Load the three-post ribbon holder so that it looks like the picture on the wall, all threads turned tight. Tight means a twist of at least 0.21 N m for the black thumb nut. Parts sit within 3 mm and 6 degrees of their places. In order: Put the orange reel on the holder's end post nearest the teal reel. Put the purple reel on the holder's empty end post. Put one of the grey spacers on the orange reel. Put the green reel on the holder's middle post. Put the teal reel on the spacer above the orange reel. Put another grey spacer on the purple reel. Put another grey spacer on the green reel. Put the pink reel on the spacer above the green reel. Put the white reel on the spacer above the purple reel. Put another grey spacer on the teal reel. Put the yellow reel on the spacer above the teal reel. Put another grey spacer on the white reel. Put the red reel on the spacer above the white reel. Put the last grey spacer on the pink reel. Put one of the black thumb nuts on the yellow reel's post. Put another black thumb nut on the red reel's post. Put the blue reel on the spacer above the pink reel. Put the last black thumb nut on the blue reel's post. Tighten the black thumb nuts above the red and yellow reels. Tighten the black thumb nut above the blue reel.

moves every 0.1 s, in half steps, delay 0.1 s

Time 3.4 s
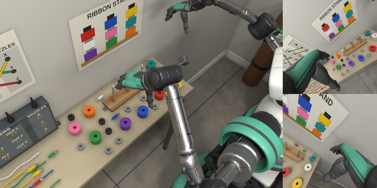C553 R553677489499600500430500572096t515488623i521606624m504606625r487607622l472604602e647666480 L509666377501600499570499428096t515512623i521394624m504394625r487393622l472396602e554664295

Re512476501 L500500500e495488489
Re512474501 Le494490492
Re512472501 Le494492492
R502500499e512474501 L500500500e493496495
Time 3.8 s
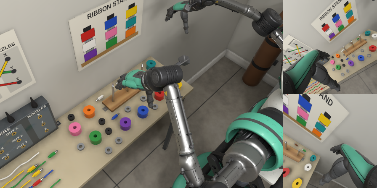C553 R553677489499600500430500572096t515488623i521606624m504606625r487607622l472604602e650661480 L509666377500600499570499428096t515512623i521394624m504394625r487393622l472396602e553661293

Re509476500 Le492500497
Re509478500 Le489506501
R500498500e509474500 L500498500e487516506
Re509476500 Le487518509
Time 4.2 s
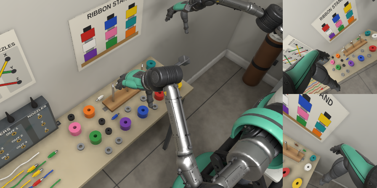C553 R553677489499600500430500572096t515488623i521606624m504606625r487607622l472604602e652656480 L509666377501600499570499428096t515512623i521394624m504394625r487393622l472396602e551662292

Re506482499 Le489518510
Re504488500 Le494512510
Re503490501 L501498502e495510507
R500494500 L500496500e499502503
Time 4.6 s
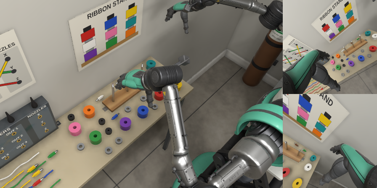C553 R553677489500600500430500572096t515488623i521606624m504606625r487607622l472604602e653652480 L509666377501600499570499428096t515512623i521394624m504394625r487393622l472396602e549665294

Le499502503
R502496499
hold
hold
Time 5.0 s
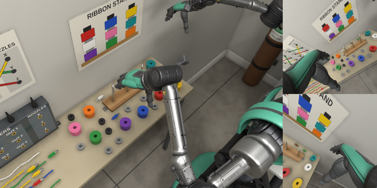C553 R553677489499600500430500572096t515488623i521606624m504606625r487607622l472604602e653650480 L509666377501600499570499428096t515512623i521394624m504394625r487393622l472396602e549666295

hold
hold
E490513
E472534
R500498500 E456552
